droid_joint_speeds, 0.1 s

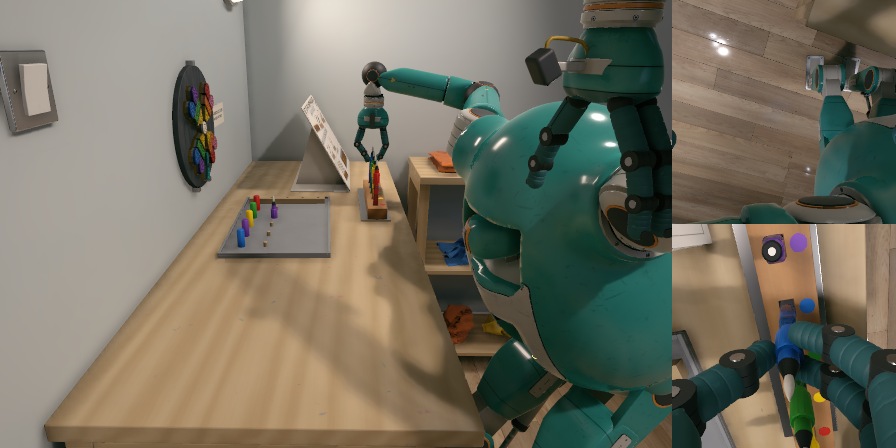R joints -55 63 87 97 -82 100 -6, 130 -681 131, 0 -1 -100, -93 38 -1, 6, tips 0 -12 145, 12 11 146, -12 11 147. L joints 169 106 -82 131 -35 115 -17, 242 285 310, 0 0 -100, 0 -100 0, 126, tips 0 75 145, 12 -74 147, -12 -74 147. Torso joints 363. Base. Camera 580 645 441, -23 -91 -35, -97 25 0

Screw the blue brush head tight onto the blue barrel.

[0.12, 0.01, 0.03, -0.01, -0.10, 0.15, 2.05, 1.00, 0.000, 0.000, 0.000, 0.000, 0.000, 0.000, 0.000, 0.000, 0.000, 0.03, -0.02, 0.02, -0.04, 0.03, 0.03, 0.02, 0.00, 0.000, 0.000, 0.000, 0.000, 0.000, 0.000, 0.000, 0.000, 0.000, -0.013, 0.000, 0.000, 0.00]
